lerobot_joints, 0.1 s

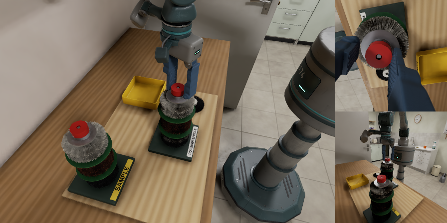R joints -20 46 84 -1 49 146, 631 217 1103, 2 0 -100, 82 -58 2, 46. Torso joints 387. Camera 604 626 1443, 7 -67 -74, -99 -11 1
{"j1.pos": -20.1, "j2.pos": 46.1, "j3.pos": 84.1, "j4.pos": -0.7, "j5.pos": 48.9, "j6.pos": 145.7, "grip.pos": 51, "t1.pos": 386.8}

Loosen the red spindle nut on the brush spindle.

{"j1.pos": -20.0, "j2.pos": 46.2, "j3.pos": 84.1, "j4.pos": -0.8, "j5.pos": 48.9, "j6.pos": 145.7, "grip.pos": 7, "t1.pos": 386.8}
